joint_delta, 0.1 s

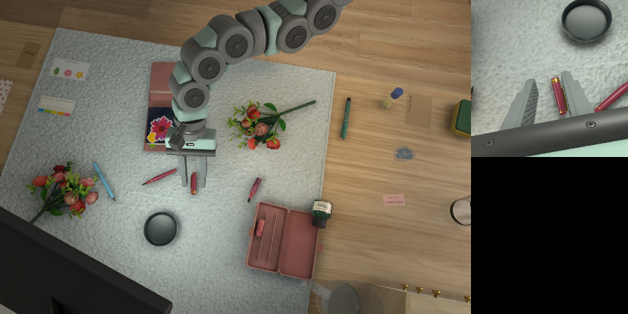R joints 50 -3 -12 28 9 -28 114, 537 -169 64, 59 8 -81, 15 -99 2, 34. Torso joints 498. Base. Camera 684 -30 891, -26 -6 -96, -19 98 -1

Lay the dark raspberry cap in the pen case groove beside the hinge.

R520504505498516494489500 B500500500
